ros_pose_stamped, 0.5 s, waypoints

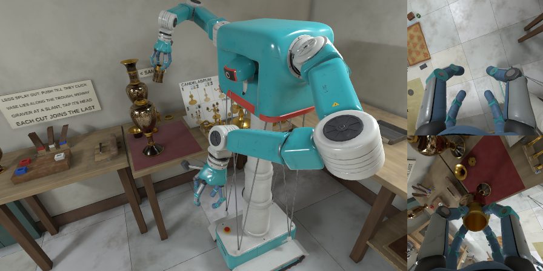R 340 -394 455, 33 -12 -94, -11 98 -17, 37, tips 0 -24 122, 26 0 122, 0 26 122, -24 0 122. L 394 282 206, 34 -1 -94, 41 -90 16, 56, tips 0 35 123, 34 0 123, 0 -34 123, -34 0 123. Base. Camera 540 745 735, -28 -80 -53, -92 38 -9
right_pose: {position: {x: 0.3402, y: -0.3938, z: 0.4548}, orientation: {x: -0.070, y: 0.982, z: -0.074, w: 0.161}}
right_gripper: {position: 0.0366}
right_thumb: {thumb_x: 0.0000, thumb_y: -0.0240, thumb_z: 0.1224}
right_index: {index_x: 0.0258, index_y: 0.0000, index_z: 0.1222}
right_middle: {middle_x: 0.0000, middle_y: 0.0259, middle_z: 0.1222}
right_ring: {ring_x: -0.0243, ring_y: 0.0000, ring_z: 0.1223}
left_pose: {position: {x: 0.3938, y: 0.2819, z: 0.2058}, orientation: {x: 0.959, y: 0.223, z: 0.168, w: 0.044}}
left_gripper: {position: 0.0559}
left_thumb: {thumb_x: 0.0000, thumb_y: 0.0350, thumb_z: 0.1229}
left_index: {index_x: 0.0343, index_y: 0.0000, index_z: 0.1233}
left_middle: {middle_x: 0.0000, middle_y: -0.0343, middle_z: 0.1230}
left_ring: {ring_x: -0.0343, ring_y: 0.0000, ring_z: 0.1233}
base: {forward: 0.0000, left: 0.0000, turn_left: 0.000}

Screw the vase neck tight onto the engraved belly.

right_pose: {position: {x: 0.3413, y: -0.3929, z: 0.4547}, orientation: {x: -0.072, y: 0.982, z: -0.074, w: 0.161}}
right_gripper: {position: 0.0217}
right_thumb: {thumb_x: 0.0000, thumb_y: 0.0079, thumb_z: 0.1011}
right_index: {index_x: -0.0171, index_y: 0.0000, index_z: 0.0904}
right_middle: {middle_x: 0.0005, middle_y: -0.0171, middle_z: 0.0887}
right_ring: {ring_x: 0.0176, ring_y: 0.0000, ring_z: 0.0885}
left_pose: {position: {x: 0.3946, y: 0.2827, z: 0.2042}, orientation: {x: 0.959, y: 0.224, z: 0.167, w: 0.043}}
left_gripper: {position: 0.0560}
left_thumb: {thumb_x: 0.0000, thumb_y: 0.0351, thumb_z: 0.1229}
left_index: {index_x: 0.0342, index_y: 0.0000, index_z: 0.1234}
left_middle: {middle_x: 0.0000, middle_y: -0.0339, middle_z: 0.1233}
left_ring: {ring_x: -0.0342, ring_y: 0.0000, ring_z: 0.1234}
base: {forward: 0.0906, left: 0.0050, turn_left: 0.040}
